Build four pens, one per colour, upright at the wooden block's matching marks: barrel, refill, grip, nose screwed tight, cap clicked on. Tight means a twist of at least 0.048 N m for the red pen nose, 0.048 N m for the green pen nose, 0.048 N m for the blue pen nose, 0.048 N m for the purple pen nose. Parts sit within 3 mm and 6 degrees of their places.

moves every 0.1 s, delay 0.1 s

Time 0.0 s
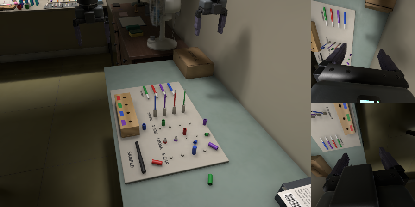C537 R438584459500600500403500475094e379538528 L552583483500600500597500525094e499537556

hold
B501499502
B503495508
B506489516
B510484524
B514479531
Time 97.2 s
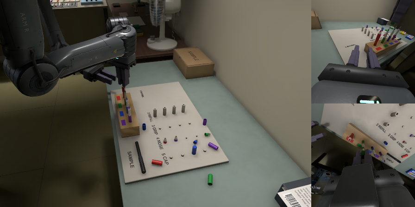C537 R466618438500600500586500449013e424566369 L449635474590521462461500408026e368544519

hold
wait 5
R501503500
R501507500
R501510500
R500511500
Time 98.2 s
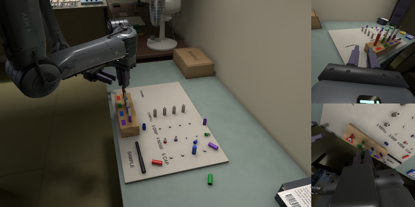C537 R467620439500600500586500449013e426567368 L449635474590521462461500408026e368544519

R500509500
R500506500
R500505500
R500505500
R500504500
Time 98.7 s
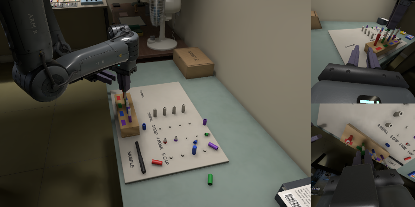C537 R467624439500600500586500449013e431567365 L449635474590521462461500408026e368544519

R500504500
R500504500
R500503500
hold
hold
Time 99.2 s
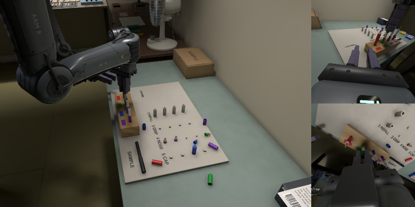C537 R467626439500600500586500449013e434568364 L449635474590521462461500408026e368544519

hold
R500503500
R500507500
R500510500
R500511500
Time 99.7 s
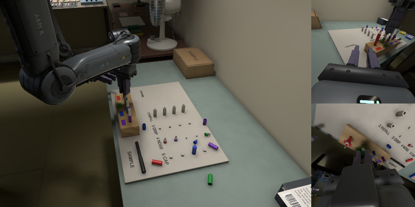C537 R466628439500600500586500449013e436568363 L449635474590521462461500408026e368544519

R500509500
R501507500
R500505500
R500502500
hold
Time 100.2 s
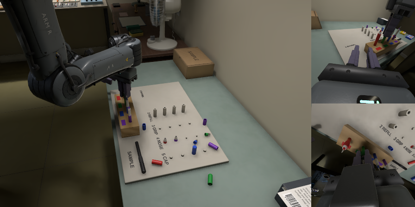C537 R467632438500600500586500449013e442568361 L449635474590521462461500408026e368544519

hold
R500500500500500500512
hold
hold
hold
hold
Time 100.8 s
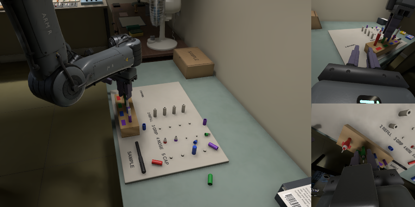C537 R467632439500600500586500449025e442568360 L449635474590521462461500408026e368544519

hold
R500498500500501500500
R500494500500504500500
R500486501500511500500
R499476501500520500500
R504472494500525500500
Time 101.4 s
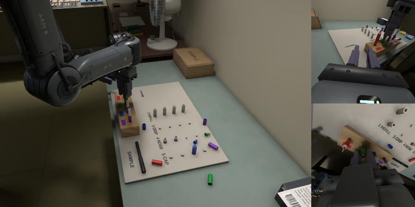C537 R467629439500600500582500442025e438568361 L449635474590521462461500408026e368544519

R513475483500526500500
R523488471499524500504e480497497
R530506463499520500500e494499488
R531521461500517499500e508501478
R529532463500515499500e519502470
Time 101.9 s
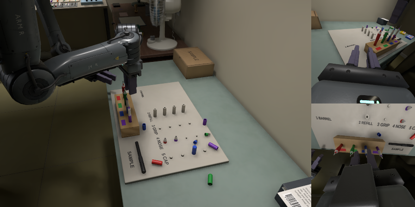C537 R476621428499600500548500412025e425567361 L449635474590521461461500408026e368544519

R523539472500513500500
R515543483500511500500
R507539492500508499500
R502528496
R500517499501501500500
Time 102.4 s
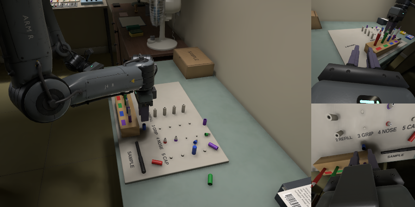C537 R486642414500600500526500403029e440567345 L449635474590521462461500408026e368544519

R500509501
R500503500500500500500
hold
hold
hold
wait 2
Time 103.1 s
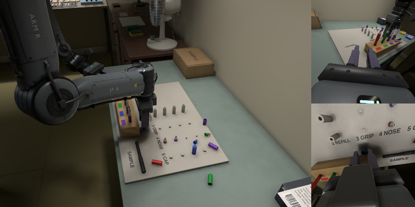C537 R487647414500600500525500403029e444566343 L449635474590521462461500408026e368544519

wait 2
R500503500
R499506500
R500510500
R500512500
R500510500
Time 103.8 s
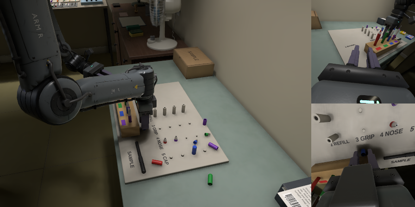C537 R486650414500600500525500403029e445566343 L449635474590521462461500408026e368544519

R499506500500500500479
hold
hold
R500500500
hold
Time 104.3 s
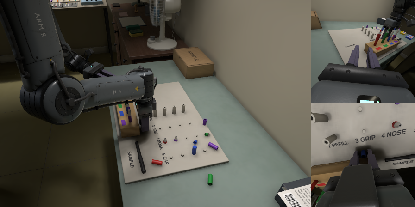C537 R486652414500600500525500403021e447566343 L449635474590521462461500408026e368544519

hold
R500499500
R500495500
R500489500500500500504
R500477501
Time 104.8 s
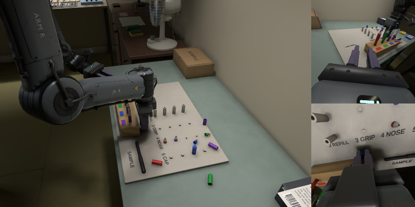C537 R486651414500600500525500403012e446566343 L449635474590521462461500408026e368544519

R498465502500499500500
R489457507500490500500
R480453514499481501500
R474451518499477501500
R472453520499477500500
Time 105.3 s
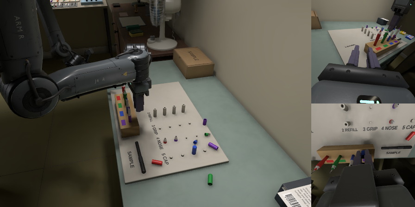C537 R480629418500600500543501410012e431567350 L449635474590521461461500408026e368544519

R474462517499478500500e467493534
R480475514499480500500e477493527
R488493509500487500500e493498510
R496508503e506502496
R500510499e508502494
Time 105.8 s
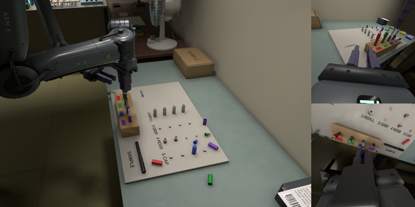C537 R470616425500600500570500429012e416564365 L449635474590521462461500408026e368544519

R500505501e504501496
Re502501498
hold
hold
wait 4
R500504500
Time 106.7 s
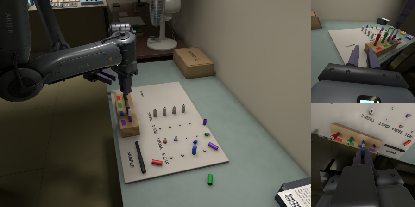C537 R470618425500600500570500429012e418565363 L449635474590521462461500408026e368544519

R500507499
R501509499
R501510500
R500509501
R500507500
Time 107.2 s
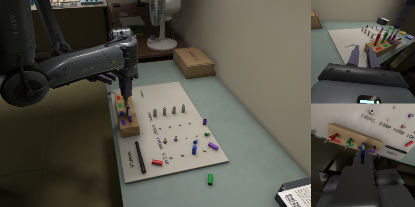C537 R470622425500600500570500429012e422566360 L449635474590521462461500408026e368544519

R500505500
R500504500
R500504500
R500504499
R500504500
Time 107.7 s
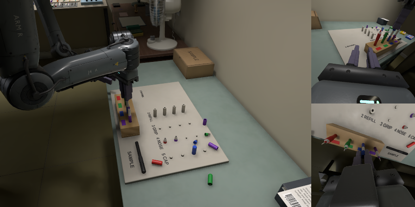C537 R470625425500600500570500429012e426567357 L449635474590521462461500408026e368544519

R500503500
R500502500
hold
hold
hold
R500503500
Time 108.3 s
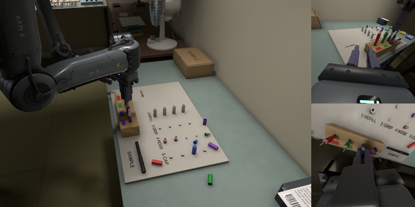C537 R470626425500600500570500429012e428567356 L449635474590521462461500408026e368544519

R500506500
R500509500
R500511500
R500510500
R500507500
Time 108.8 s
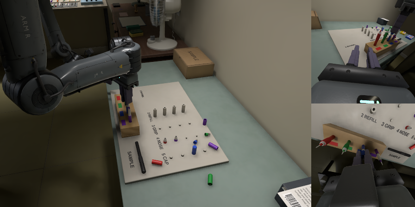C537 R470630425500600500570500429012e433567353 L449635474590521462461500408026e368544519

R500504500
R500502500
hold
R500500500
hold
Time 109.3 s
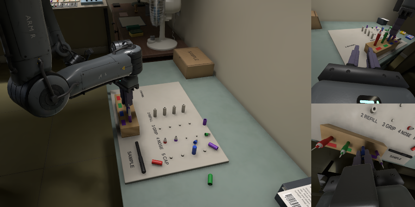C537 R470632425500600500570500429012e436567351 L449635474590521462461500408026e368544519

hold
R500500500500500500512
hold
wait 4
R500497500
R500493500
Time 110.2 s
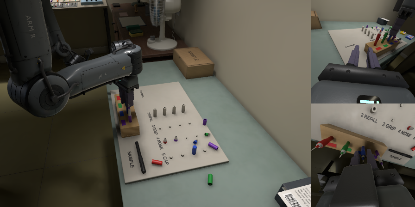C537 R470632425500600500570500429024e436567351 L449635474590521462461500408026e368544519

R499483501
R499471501
R511472500
R533484497
R551499496e517502529
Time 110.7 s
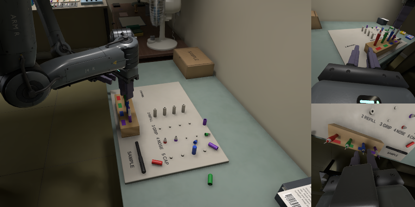C537 R472622425500600500570501429024e423566360 L448635474590521462461500408026e368544519

R557511497e537504519
R558516498500500500504
R559517497
R560517497
R560516496500500499500
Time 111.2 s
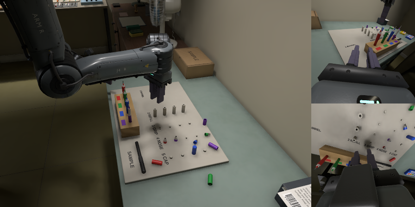C537 R502627424499600500570501429029e443567369 L449635474590521462461500408026e368544519

R560515496
R559516497
R557518498
R554520498
R541522498
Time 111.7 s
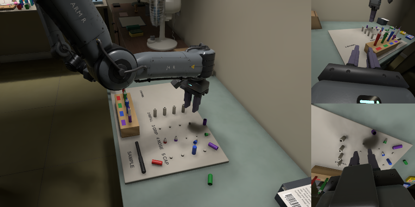C537 R535637423499600499570500429028e475560368 L449635474590521462461500408026e368544519

R522523498
R507519499
R501511500
R500505501
hold
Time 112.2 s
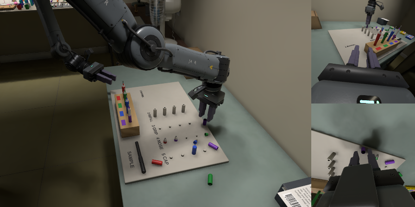C537 R548646422499600500570500429028e488552373 L449635474590521462461500408026e368544519

hold
hold
hold
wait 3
R500503500
R500506499
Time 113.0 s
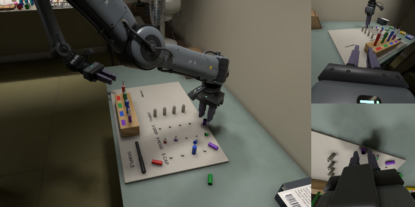C537 R547647422500600500570500429028e488552373 L449635474590521462461500408026e368544519

R500509500
R500512499
R500509500
R499506500500500500479
hold
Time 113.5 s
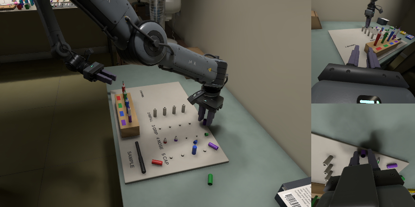C537 R547652422500600500570500429028e490550375 L449635474590521462461500408026e368544519

hold
hold
hold
hold
hold
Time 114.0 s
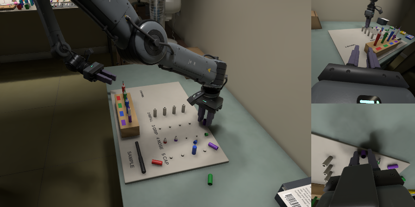C537 R547652422500600500570500429022e490550376 L449635474590521462461500408026e368544519

hold
R500499500
R500495500
R499490500
R493479499500500500504
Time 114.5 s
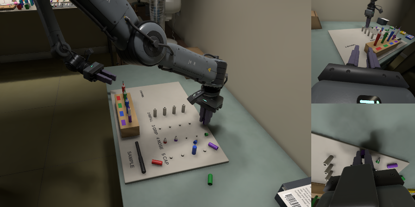C537 R547651422500600500570500429012e489551375 L449635474590521462461500408026e368544519

R484469498
R466469496
R451473494
R443476493
R442477493
